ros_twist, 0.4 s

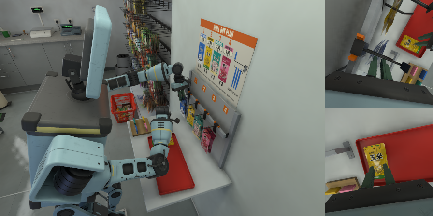R 445 119 876, 7 7 -99, -2 -100 -7, 25. L 620 275 1026, 9 -28 -96, -98 -18 -4, 11. Base. Camera 207 -622 1674, 24 77 -59, 96 -29 0

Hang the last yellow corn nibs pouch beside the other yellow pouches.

right_twist: {linear: {x: 0.000, y: -0.018, z: -0.023}, angular: {x: -0.11, y: 0.14, z: -0.08}}
right_gripper: {position: 0.025}
left_twist: {linear: {x: -0.013, y: 0.002, z: 0.011}, angular: {x: 0.01, y: 0.00, z: 0.00}}
left_gripper: {position: 0.017}
cmd_vel: {linear: {x: 0.000, y: 0.000}, angular: {z: 0.000}}
